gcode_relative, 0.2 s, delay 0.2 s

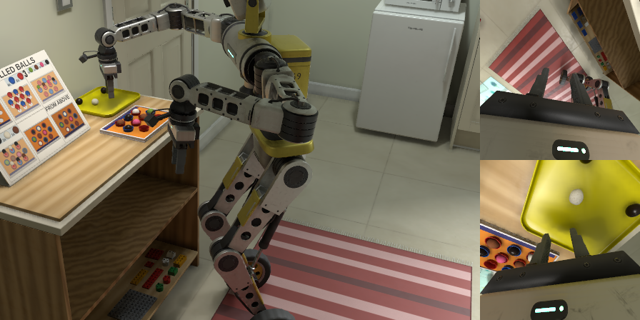R 480 -375 77, 0 0 -100, 13 -99 0, 38. L 330 349 154, 10 1 -99, 6 -100 0, 42. Base. Camera 497 1597 851, -23 -85 -48, -97 24 4

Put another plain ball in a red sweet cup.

T1 G91 G1 X6.7 Y-43.6 Z-0.3
